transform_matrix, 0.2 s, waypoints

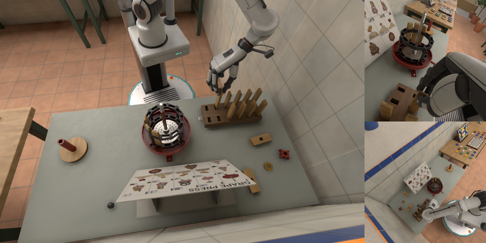R 549 168 183, 24 -7 -97, -27 -96 0, 6, tips 21 51 176, 34 78 178, 9 79 177, -14 57 87, -30 57 78. Base. Camera 945 -193 806, -44 19 -88, 39 92 0
matrix: 0.930 -0.275 0.243 0.549 -0.267 -0.961 -0.066 0.168 0.251 -0.004 -0.968 0.183; gripper: 0.006; thumb: 0.021 0.051 0.176; index: 0.034 0.078 0.178; middle: 0.009 0.079 0.177; ring: -0.014 0.057 0.087; little: -0.030 0.057 0.078
base: 0.000 0.000 0.000

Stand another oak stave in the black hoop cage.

matrix: 0.939 -0.241 0.245 0.552 -0.234 -0.971 -0.058 0.161 0.251 -0.003 -0.968 0.232; gripper: 0.000; thumb: 0.024 0.076 0.167; index: 0.031 0.066 0.173; middle: 0.008 0.067 0.172; ring: -0.014 0.058 0.084; little: -0.029 0.058 0.077
